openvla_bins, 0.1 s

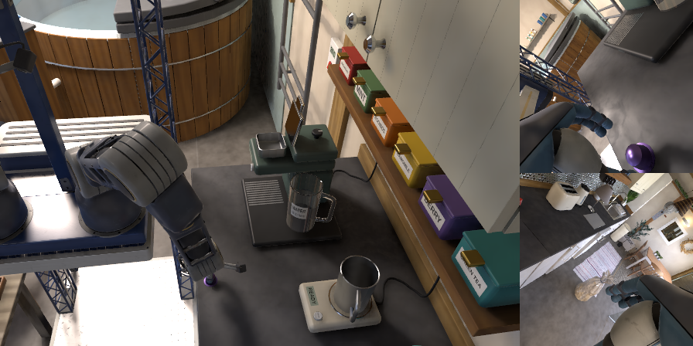R -354 18 521, -4 73 68, 15 67 -72, 81, tips 13 -10 103, 18 89 104, 3 90 105, -11 90 102. L -133 247 1071, -4 73 68, 17 68 -72, 54, tips 13 -6 104, 20 -73 105, 5 -73 105, -9 -34 55. Camera 1851, 4 -74 -68

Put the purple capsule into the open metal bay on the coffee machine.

128 128 128 128 128 128 255 128 128 128 128 128 128 128 128 128 128 128 128 128 133 131 128 128 128 136 128 128 128 128 128 128 128 128 128 128 128 128
